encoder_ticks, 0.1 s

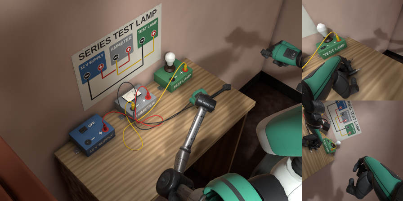R joints 51 96 -37 129 56 -29 11, 534 -298 220, 64 -15 -75, 64 64 42, 11, tips 17 28 106, 18 66 107, 6 44 74, -10 40 66, -22 39 60. L joints 53 10 -51 84 24 -64 61, 593 -87 -4, 1 -43 -90, -100 0 -1, 11, tips 18 -29 106, 18 -65 108, 6 -43 74, -10 -40 66, -21 -39 60. Torso joints 219. Base. Camera -191 542 1153, 59 -28 -76, -43 -90 -1
2623,3135,1630,3517,2684,1722,2173,11,17,28,106,18,66,107,6,44,74,-10,40,66,-22,39,60,2652,2161,1463,3008,2319,1317,2745,11,18,-29,106,18,-65,108,6,-43,74,-10,-40,66,-21,-39,60,219,0,0,2048

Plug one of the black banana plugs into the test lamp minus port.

2623,3135,1630,3517,2684,1722,2173,11,17,29,106,17,66,107,6,44,74,-10,40,66,-21,39,59,2651,2160,1462,3005,2319,1318,2745,4,17,-34,106,18,-60,108,7,-43,74,-11,-40,66,-20,-39,59,219,0,0,2048
